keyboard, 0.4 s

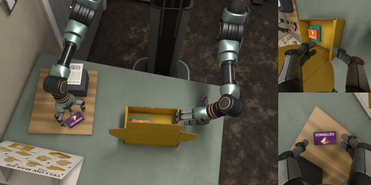R -281 1217 480, 11 98 -15, -79 0 -61, 87, tips 0 -53 145, 12 51 147, -12 52 146. L 194 1150 433, -64 77 4, 77 64 -5, 44, tips 0 31 146, 12 -30 147, -12 -30 147. Base. Camera 1278, 1 90 44, 100 -1 0

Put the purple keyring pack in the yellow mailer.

R> a1 f29
